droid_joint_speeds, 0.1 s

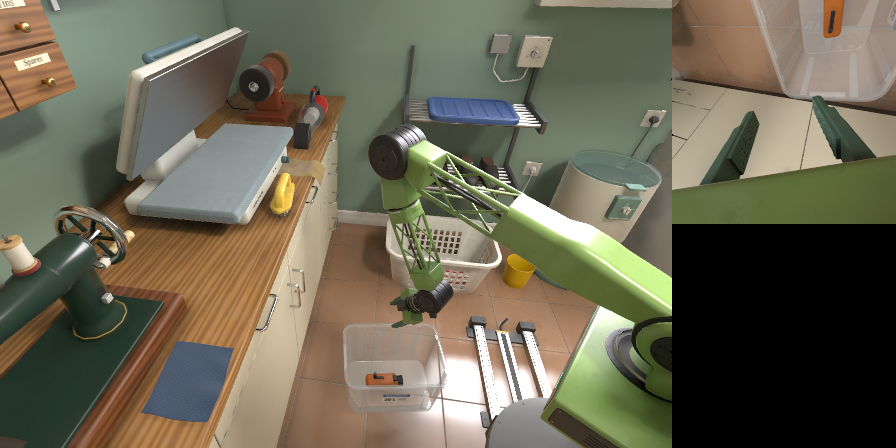R joints -1 74 136 -1 -63 -48, 673 8 426, 53 1 -85, -64 66 -39, 72. Torso joints 530. Base. Camera 245 749 1473, 56 -57 -61, -72 -70 0

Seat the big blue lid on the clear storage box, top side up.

[0.00, 0.00, 0.00, 0.00, 0.00, 0.00, 0.31, 0.000, 0.000, 0.000, -0.23]
